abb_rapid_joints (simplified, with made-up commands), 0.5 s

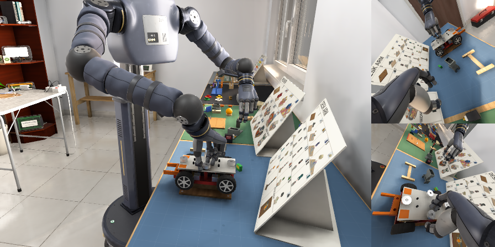R joints 60 35 -78 62 109 -65 -85, 558 -179 855, 0 0 -100, -14 99 0, 37, tips 15 21 124, 24 73 125, 6 73 125, -10 40 66, -22 39 59. L joints 17 46 -35 116 51 -62 -6, 449 168 895, 0 0 -100, -67 74 0, 37, tips 14 -20 125, 23 -73 125, 7 -73 125, -10 -40 66, -21 -39 59. Torso joints 780. Base. Camera 996 -687 1216, -68 66 -33, 70 72 0
T_ROB_R: MoveAbsJ [60.0,35.1,-78.0,62.4,109.3,-65.3,-84.6], v10, fine, tool0;
T_ROB_R: g_MoveTo 36.5;
T_ROB_R: Set_thumb [14.9,21.4,123.9];
T_ROB_R: Set_index [23.9,72.8,125.4];
T_ROB_R: Set_middle [6.0,73.0,125.5];
T_ROB_R: Set_ring [-9.9,40.3,65.9];
T_ROB_R: Set_little [-21.6,39.3,59.2];
T_ROB_L: MoveAbsJ [16.6,46.1,-34.8,116.0,51.1,-61.6,-6.1], v10, fine, tool0;
T_ROB_L: g_MoveTo 37.3;
T_ROB_L: Set_thumb [14.4,-20.3,124.5];
T_ROB_L: Set_index [23.4,-72.6,125.3];
T_ROB_L: Set_middle [6.6,-72.6,125.1];
T_ROB_L: Set_ring [-9.6,-40.1,65.6];
T_ROB_L: Set_little [-21.4,-38.9,59.5];
Set_torso [780.2];
Set_base [0.0,0.0,0.0];

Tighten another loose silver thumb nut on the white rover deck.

T_ROB_R: MoveAbsJ [67.5,13.5,-86.0,28.9,107.4,-96.1,-134.5], v300, fine, tool0;
T_ROB_R: g_MoveTo 36.3;
T_ROB_R: Set_thumb [15.1,21.5,123.9];
T_ROB_R: Set_middle [6.0,72.9,125.5];
T_ROB_R: Set_ring [-9.9,40.4,65.8];
T_ROB_R: Set_little [-21.4,39.3,59.2];
T_ROB_L: MoveAbsJ [16.6,46.0,-34.8,116.0,51.0,-61.6,-6.0], v10, fine, tool0;
T_ROB_L: g_MoveTo 37.5;
T_ROB_L: Set_thumb [14.5,-20.3,124.5];
T_ROB_L: Set_ring [-9.6,-40.2,65.7];
T_ROB_L: Set_little [-21.2,-38.9,59.5];
Set_base [0.0,-0.1,0.0];
